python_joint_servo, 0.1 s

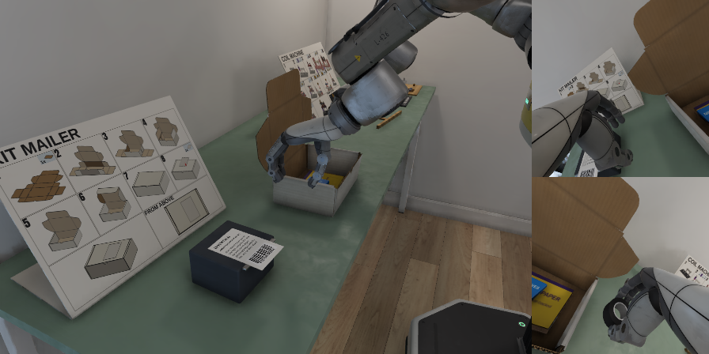R joints 106 48 -104 119 -118 74 -64, 547 -108 918, 3 -1 -100, 96 -27 3, 41, tips 14 21 134, 25 78 136, 7 78 135, -11 71 131. L joints 112 78 -123 122 -134 45 -87, 582 296 933, 15 0 -99, -99 -4 -15, 48, tips 13 -18 134, 25 -83 135, 7 -83 135, -12 -84 131. Torso joints 659. Base. Camera 405 978 1282, 30 -84 -45, -94 -33 0
right.servo_j([1.857, 0.838, -1.818, 2.076, -2.066, 1.294, -1.110])
right.gripper.move(0.041)
right.move_thumb(0.014, 0.021, 0.134)
right.move_index(0.025, 0.078, 0.136)
right.move_middle(0.007, 0.078, 0.135)
right.move_ring(-0.011, 0.071, 0.131)
left.servo_j([1.962, 1.358, -2.147, 2.134, -2.340, 0.790, -1.515])
left.gripper.move(0.048)
left.move_thumb(0.013, -0.018, 0.134)
left.move_index(0.025, -0.083, 0.135)
left.move_middle(0.007, -0.083, 0.135)
left.move_ring(-0.012, -0.084, 0.131)
torso.move(0.659)
base.move(0.000, 0.000, 0.000)

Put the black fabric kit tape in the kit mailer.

right.servo_j([1.853, 0.703, -1.776, 1.961, -2.041, 1.277, -1.164])
right.gripper.move(0.026)
right.move_thumb(0.014, 0.038, 0.131)
right.move_index(0.024, 0.067, 0.134)
right.move_middle(0.007, 0.072, 0.134)
left.servo_j([1.962, 1.358, -2.147, 2.134, -2.340, 0.790, -1.516])
left.move_thumb(0.013, -0.019, 0.134)
left.move_middle(0.007, -0.084, 0.135)
